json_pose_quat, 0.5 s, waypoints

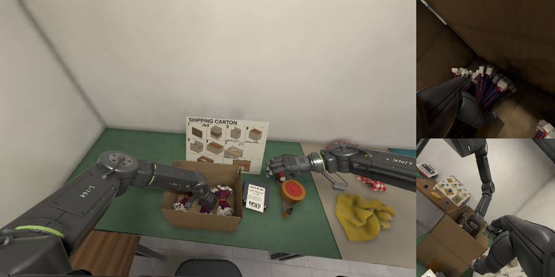R 401 -232 1080, 2 44 -90, 7 90 44, 51, tips 12 8 104, 18 71 106, 3 71 105, -10 72 102, -23 73 92. L 382 25 819, 12 36 -93, 29 88 38, 14, tips 13 -23 105, 17 -50 105, 3 -49 106, -10 -52 102, -23 -54 91. Base. Camera 130 0 1586, 66 1 -75, 2 -100 0
{"right": {"position": [0.401, -0.232, 1.080], "rotation": [0.001, 0.034, 0.974, 0.225], "gripper": 0.051, "thumb": [0.012, 0.008, 0.104], "index": [0.018, 0.071, 0.106], "middle": [0.003, 0.071, 0.105], "ring": [-0.010, 0.072, 0.102], "little": [-0.023, 0.073, 0.092]}, "left": {"position": [0.382, 0.025, 0.819], "rotation": [0.030, 0.157, 0.969, 0.189], "gripper": 0.014, "thumb": [0.013, -0.023, 0.105], "index": [0.017, -0.050, 0.105], "middle": [0.003, -0.049, 0.106], "ring": [-0.010, -0.052, 0.102], "little": [-0.023, -0.054, 0.091]}, "base": [0.000, 0.000, 0.000]}

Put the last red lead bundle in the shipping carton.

{"left": {"position": [0.382, 0.026, 0.812], "rotation": [0.029, 0.157, 0.969, 0.189], "gripper": 0.012, "thumb": [0.012, -0.024, 0.104], "index": [0.017, -0.049, 0.105], "little": [-0.024, -0.054, 0.091]}}
